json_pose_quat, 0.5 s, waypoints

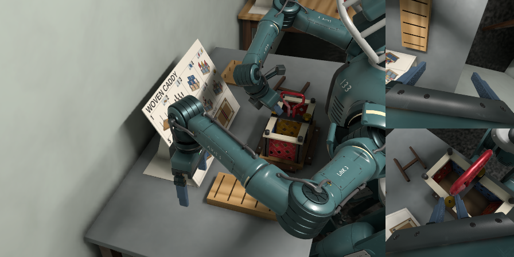R 319 -51 127, -33 -45 -83, -81 59 1, 24. L 418 399 214, 0 0 -100, 0 100 0, 110. Base. Camera 116 1028 954, 32 -70 -63, -93 -36 -8
{"right": {"position": [0.319, -0.051, 0.127], "rotation": [0.260, 0.434, -0.853, 0.129], "gripper": 0.024}, "left": {"position": [0.418, 0.399, 0.214], "rotation": [0.000, 0.000, 1.000, 0.000], "gripper": 0.110}, "base": [0.000, 0.000, 0.000]}

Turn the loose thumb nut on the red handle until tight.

{"right": {"position": [0.319, -0.052, 0.128], "rotation": [0.292, -0.054, -0.955, -0.019], "gripper": 0.023}, "left": {"position": [0.418, 0.398, 0.214]}}
